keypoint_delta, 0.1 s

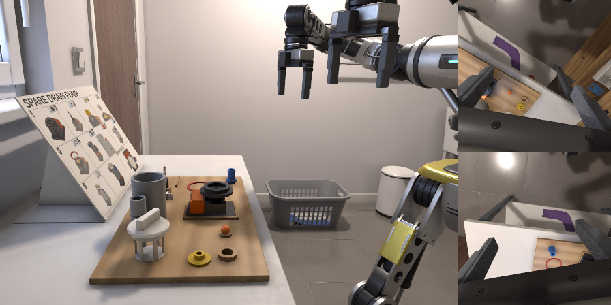R 188 70 966, 0 100 0, 41 0 -91, 110. L 233 17 611, 0 100 0, 41 0 -91, 110. Base. Camera 1130, 1 26 97, 100 -2 0

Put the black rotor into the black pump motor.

L500500500 B502500498
